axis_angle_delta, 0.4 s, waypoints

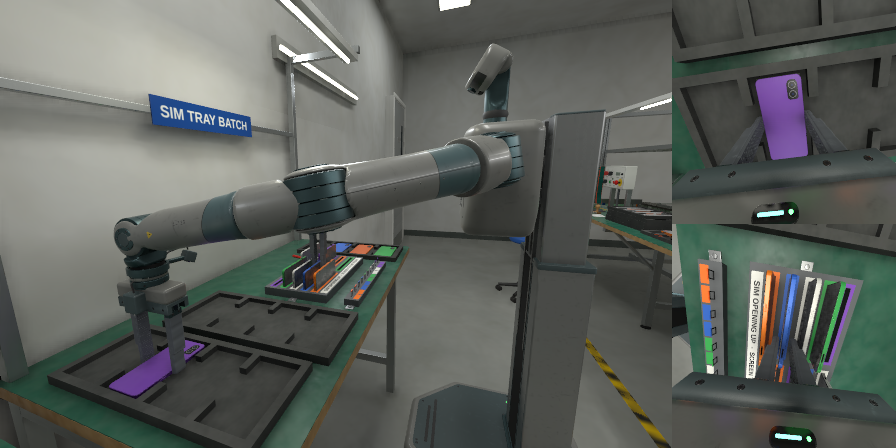R 569 120 875, 0 0 -100, 100 1 0, 19. L 681 628 821, 0 0 -100, -100 -1 0, 75. Base. Camera 152 997 1193, 37 -91 -19, -93 -37 -2

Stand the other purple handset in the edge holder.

right position: 2.9 2.7 4.9; rotation: 0.33 -0.54 0.77 20.0; gripper: 3.0
left position: -0.3 -6.8 5.9; rotation: -0.31 0.56 0.77 14.3; gripper: 6.4
base: 0.0 -0.1 0.0
